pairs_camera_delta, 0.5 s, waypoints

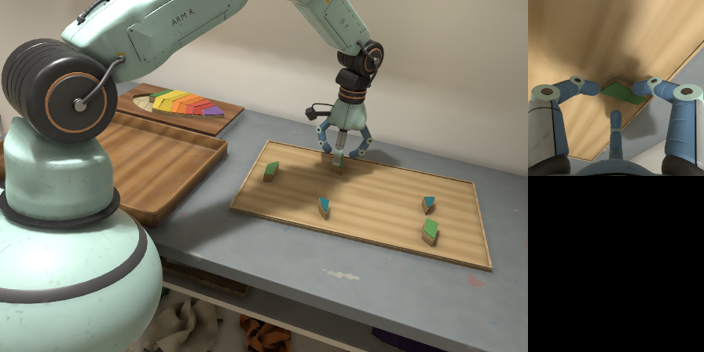R 178 -44 1192, -11 85 51, 27 -47 84, 50, tips 0 -33 134, 29 17 134, -29 16 134. Base. Camera 600, 10 -85 -51

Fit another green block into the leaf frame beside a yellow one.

position x=+0 y=+3 z=+2 rotation rx=+0.0 ry=+0.1 rz=-0.1 grip=+1 thumb thumb_x=+0 thumb_y=+0 thumb_z=+0 index index_x=+0 index_y=+0 index_z=+0 middle middle_x=+0 middle_y=+0 middle_z=+0 | base forward=+0 left=+0 turn_left=+0.0
